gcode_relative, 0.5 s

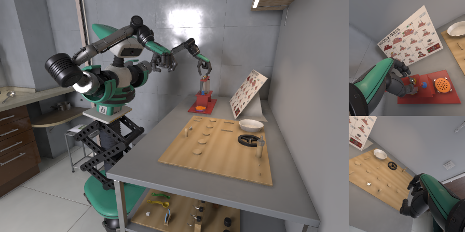R 471 -235 327, 6 0 -100, 100 1 6, 17, tips 17 24 106, 17 70 108, 6 43 74, -10 40 66, -21 39 59. L 545 325 254, 0 -1 -100, -95 -31 1, 28, tips 15 -26 124, 24 -68 126, 6 -68 125, -10 -40 65, -21 -39 59. Base. Camera 781 -1035 447, -29 89 -35, 95 31 0

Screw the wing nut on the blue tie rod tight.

T1 G91 G1 X0.0 Y0.0 Z0.0 A0.0 B0.0 C0.0 S17.2
T2 G91 G1 X1.7 Y-0.3 Z-0.1 A-0.1 B-0.1 C56.5 S27.9
T2 M100 (ring) 0.0 0.1 1.4
